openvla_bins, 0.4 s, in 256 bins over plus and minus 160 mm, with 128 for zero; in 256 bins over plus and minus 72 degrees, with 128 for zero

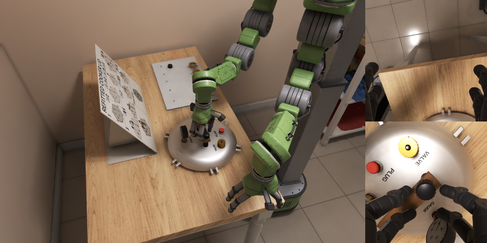R 80 43 1128, 3 69 72, -52 63 -58, 38, tips 18 -27 146, 18 27 146, -18 23 145, -18 -23 145. L 219 246 856, 3 69 72, -100 7 -3, 126, tips 18 74 147, 18 -74 147, -18 -74 147, -18 74 147. Base. Camera 1730, -3 -70 -72

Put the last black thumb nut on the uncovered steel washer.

127 120 121 128 128 128 71 128 128 128 128 127 129 128 129 129 128 128 128 128 128 128 128 128 128 255 128 128 128 128 128 128 128 128 128 128 128 128 128 128 128
